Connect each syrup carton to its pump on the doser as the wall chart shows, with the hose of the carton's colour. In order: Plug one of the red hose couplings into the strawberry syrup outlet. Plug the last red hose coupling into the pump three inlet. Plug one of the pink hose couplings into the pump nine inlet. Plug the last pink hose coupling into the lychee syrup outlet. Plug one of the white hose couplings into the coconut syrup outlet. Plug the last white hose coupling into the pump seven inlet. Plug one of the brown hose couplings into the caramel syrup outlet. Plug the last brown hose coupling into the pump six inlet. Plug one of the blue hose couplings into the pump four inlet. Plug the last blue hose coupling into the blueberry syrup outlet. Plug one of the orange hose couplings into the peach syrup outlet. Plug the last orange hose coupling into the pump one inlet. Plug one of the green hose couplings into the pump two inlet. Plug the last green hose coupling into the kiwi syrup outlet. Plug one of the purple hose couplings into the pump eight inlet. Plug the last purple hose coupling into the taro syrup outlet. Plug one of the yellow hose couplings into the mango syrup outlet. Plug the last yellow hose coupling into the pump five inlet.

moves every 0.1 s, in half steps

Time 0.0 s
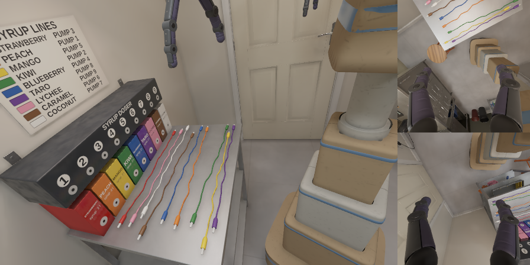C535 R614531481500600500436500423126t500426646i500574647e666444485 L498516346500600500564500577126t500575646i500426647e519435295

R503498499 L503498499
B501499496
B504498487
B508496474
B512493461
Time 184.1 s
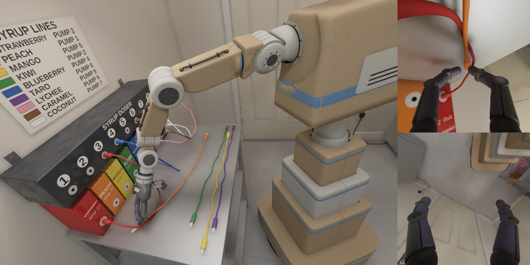C535 R675579489500600500403500475126t500426646i500574647e715485456 L413644339464581453558479421004t500513643i500493642e469541371

L493504508t500503502i500493503
L488504515t500509504i500487505
L486502521
L486502521503500503500t500503501
L490506511513500511500
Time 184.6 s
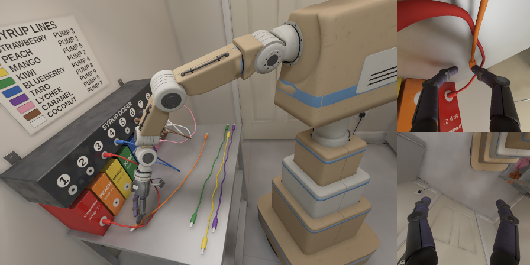C535 R675579489500600500403500475126t500426646i500574647e715485457 L410645343464580453558480421025t500524647i500482646e469545373

L496508501524502517500t500497499
L501508498521502512500t500495499
L502510501t500494499
Lt500493500
Lt500493500
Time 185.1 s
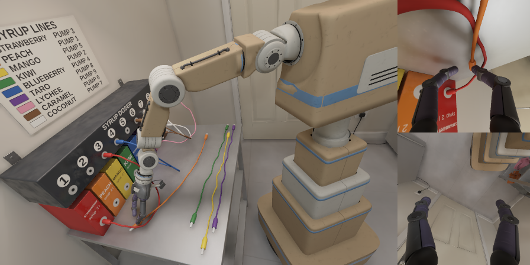C535 R676579489500600500403500475126t500426646i500574647e715485457 L409644342457581460559492420025t500523647i500481646e469540371

L499510504t500493499
L499502502506500502500t500492499
L501494496508498503500
L509492482509494505500t500493499
L515494469512492508500t500497499
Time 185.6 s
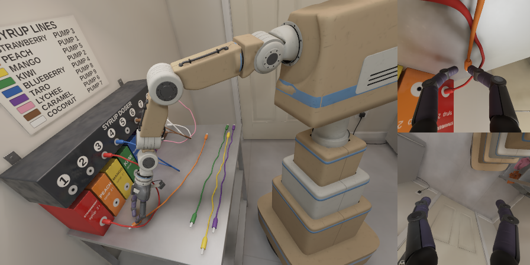C535 R675579489500600500403500475126t500426646i500574647e715485457 L410644341457582463561496421017t500515646i500481646e469538370

L513500475
L508508490t500503500
L503512499t500505501
L502510501t500505501
Lt500505501
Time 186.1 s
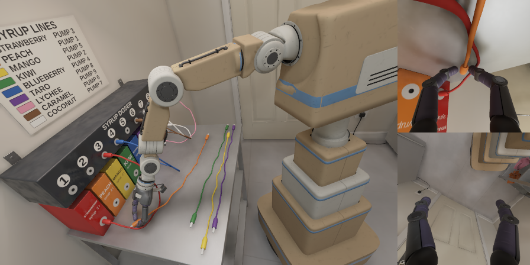C535 R675579489500600500403500475126t500426646i500574647e715485457 L411646339455582464562500422019t500517645i500481646e469539370

Lt500505501
hold
L503498499t500504501
Lt500502501i500501500
L503500499t500496500i500505500
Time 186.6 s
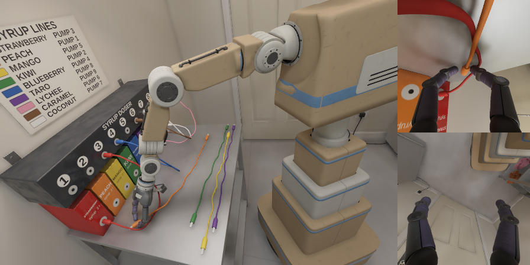C535 R675579489500600500403500475126t500426646i500574647e715485456 L411647339455582464562500422021t500520646i500482646e469540370

L503502499t500495500
Lt500495500i500505500
L500502500t500495500i500505500
Lt500499499i500502499
Lt500492497i500511496
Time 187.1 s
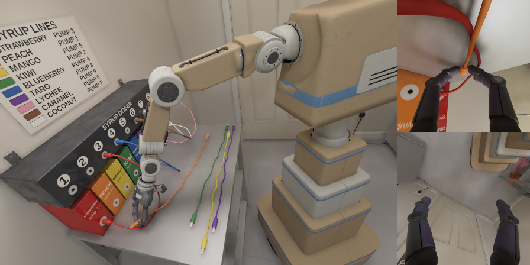C535 R675579489500600500403500475126t500426646i500574647e715485457 L411647338455582464563500422013t500516646i500486647e469540370

Lt500486494i500520491
L502502501t500482493i500525488
hold
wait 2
L502498501
L502496501
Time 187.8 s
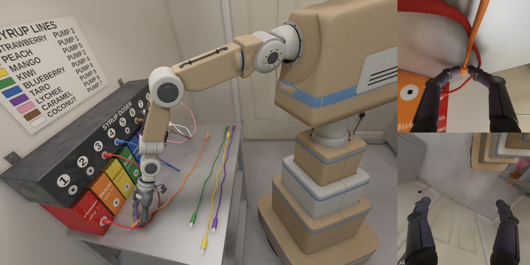C535 R675579489500600500403500475126t500426646i500574647e715485457 L411647338455582464563500422010t500514646i500487646e469540370

L502490501
L502486501t500487494i500520491
L501482498t500492497i500513495
L503484499t500493498i500511496
hold
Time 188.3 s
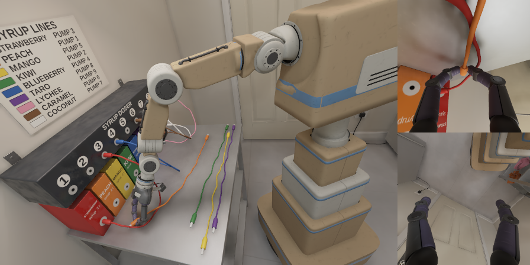C535 R675579489500600500403500475126t500426646i500574647e715485456 L411644339455582464562500422011t500514646i500487647e469537370

hold
Lt500492497
L502494505498502499500t500488495i500518492
L502488511496508499500t500485493i500522489
L503482516494516500500i500523489
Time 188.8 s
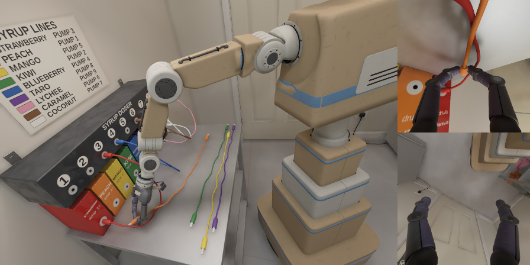C535 R675579489500600500403500475126t500426646i500574647e715485457 L411643340455582464560499420010t500514646i500487646e469536370

L503478520492522499500t500485493
L505478521488528498500
L503478520485530499500
L502480518485532499500
L500482517487534502500
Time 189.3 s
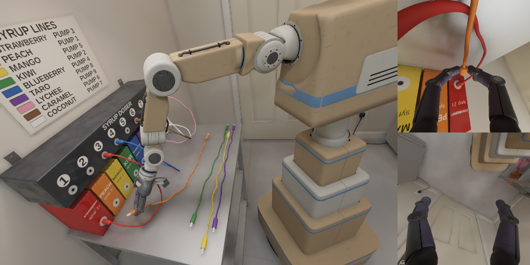C535 R675579489500600500403500475126t500426646i500574647e715485457 L411638346447579468539488409010t500513646i500487646e470531369

L498488516487534502500
L497494514486532504500
L493498513486534504500
L492500512488534504500
L488500511488532504500
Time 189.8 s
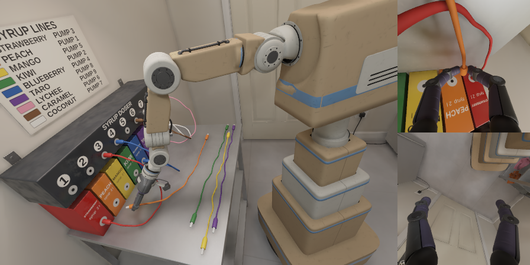C535 R675579489500600500403500475126t500426646i500574647e715485456 L409637350437574476510477403010t500513646i500487646e470531370

L483500511487532506500
L478500509489528507500
L478500507492526506500
L482500504494518504500
L486496504497510503500
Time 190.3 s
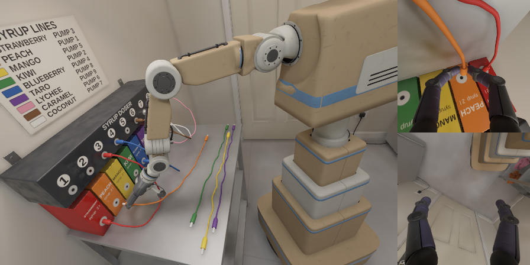C535 R675579489500600500403500475126t500426646i500574647e715485457 L403638352429569485488468406010t500513646i500487646e469535370

L493496502
L498496499500502500500
L501498498500502500500
hold
hold
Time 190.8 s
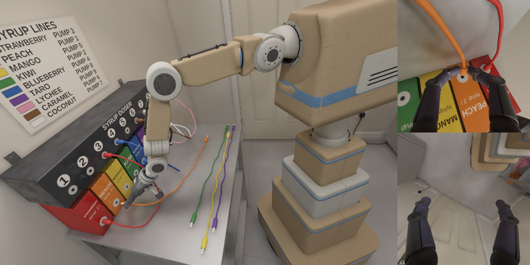C535 R675579489500600500403500475126t500426646i500574647e715485457 L402638353429569487486467407010t500513646i500487646e469536370

hold
L493496502499504502500
L482496504499506502500
L480496503
L482496504500502500500
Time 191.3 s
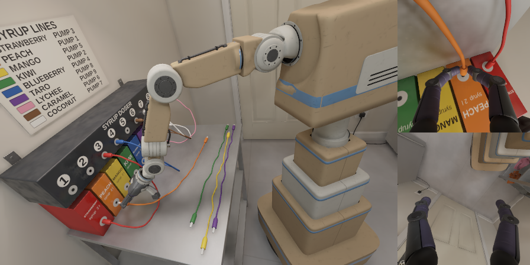C535 R675579489500600500403500475126t500426646i500574647e715485457 L398638354428568488483467407010t500513646i500487646e469537370

L482496504
L482496504
L483496505
L486496504
L488494504t500484493i500526487
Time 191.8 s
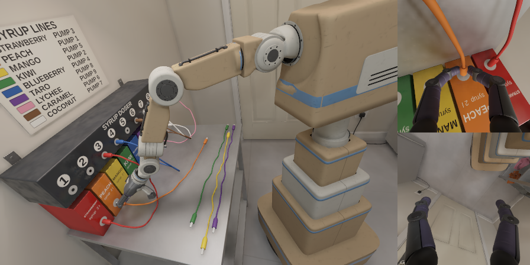C535 R676579489500600500403500475126t500426646i500574647e715485457 L394638355428569488483467407010t500513645i500487646e469539370

L488494504t500481491i500530484
L490498503t500478489i500534480
L489496502t500476487i500537477
L484494503t500473485i500541473
L479494505t500470482i500544469
